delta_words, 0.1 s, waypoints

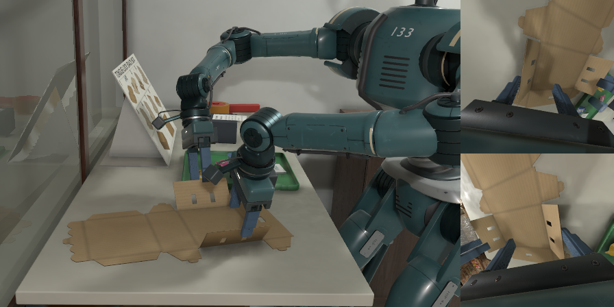R -51 398 1094, 13 92 -38, -30 40 87, 93. L 37 404 908, -13 92 37, -30 -39 87, 65. Base. Camera 471, 1 29 96, 100 -4 0

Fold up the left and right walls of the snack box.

R right 3 up 4 near 8 tipnear 3 tipright 1 close 13 L left 3 up 4 away 7 tipaway 3 tipleft 1 close 5 B500500500
